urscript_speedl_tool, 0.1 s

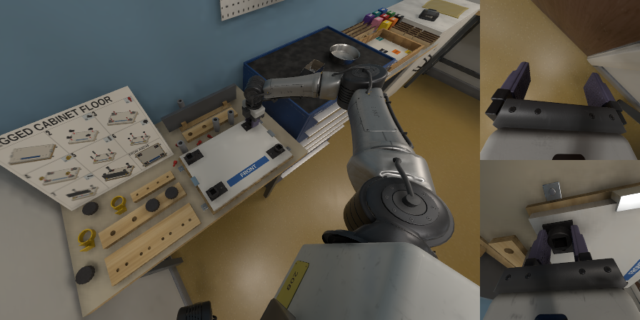R 57 581 519, 0 100 0, 59 0 -81, 37. L -163 1077 -397, -3 84 -53, -92 19 34, 94. Base. Head -51 62. Camera 1470, 0 88 47, 100 0 0

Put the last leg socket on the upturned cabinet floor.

speedl(in_tool([0.000, 0.000, 0.000, 0.00, 0.00, 0.00]), a=5) # right
rq_move(129) # right
speedl(in_tool([0.000, 0.000, 0.000, 0.00, 0.00, 0.00]), a=5) # left
rq_move(0) # left
set_base([0.000, 0.000, 0.00])
set_head([0.00, 0.00])
